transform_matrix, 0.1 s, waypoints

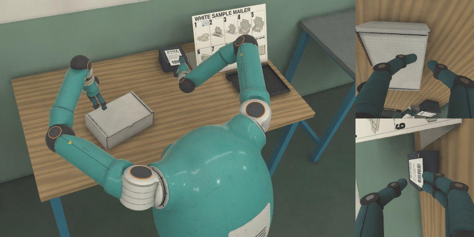R 618 -392 912, 78 -52 -34, -33 12 -94, 26, tips 0 -22 145, 12 21 147, -12 21 146. L 584 84 948, 1 -20 -98, 100 4 0, 35, tips 0 32 146, 12 -4 146, -12 -36 147. Base. Camera -416 582 2123, 48 -46 -75, -61 -78 10
right matrix: -0.526 -0.329 0.784 0.618 -0.847 0.125 -0.516 -0.392 0.072 -0.936 -0.345 0.912; gripper: 0.026; thumb: 0.000 -0.022 0.145; index: 0.012 0.021 0.147; middle: -0.012 0.021 0.146
left matrix: -0.035 0.999 0.008 0.584 0.979 0.036 -0.203 0.084 -0.203 0.001 -0.979 0.948; gripper: 0.035; thumb: 0.000 0.032 0.146; index: 0.012 -0.004 0.146; middle: -0.012 -0.036 0.147
base: 0.000 0.000 0.000

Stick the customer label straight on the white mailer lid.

right matrix: -0.525 -0.331 0.784 0.618 -0.848 0.123 -0.516 -0.393 0.075 -0.936 -0.345 0.912; gripper: 0.025; thumb: 0.000 -0.022 0.146; middle: -0.012 0.021 0.147
left matrix: -0.032 0.999 0.009 0.584 0.979 0.033 -0.203 0.084 -0.204 0.002 -0.979 0.948; gripper: 0.030; thumb: 0.000 0.028 0.146; middle: -0.012 -0.033 0.147
